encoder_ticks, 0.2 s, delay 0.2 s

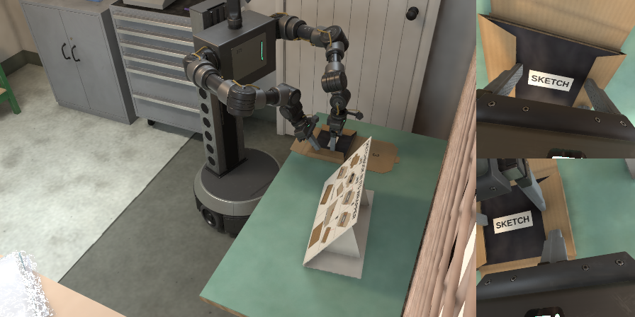R joints 96 17 -108 108 -58 -32 -26, 583 -60 800, 54 21 -82, 37 -93 1, 0. L joints 101 -4 -118 62 -67 23 1, 613 33 798, 2 -3 -100, 38 -92 3, 110. Torso joints 598. Base. Camera 1520 -1310 2062, -58 50 -65, 69 72 -6
3143,2242,817,3278,1383,1684,1752,0,3199,2003,701,2752,1287,2311,2054,110,598,0,0,2048

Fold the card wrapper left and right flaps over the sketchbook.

3140,2238,819,3268,1387,1694,1746,0,3189,1969,675,2699,1277,2336,2033,110,597,0,0,2048
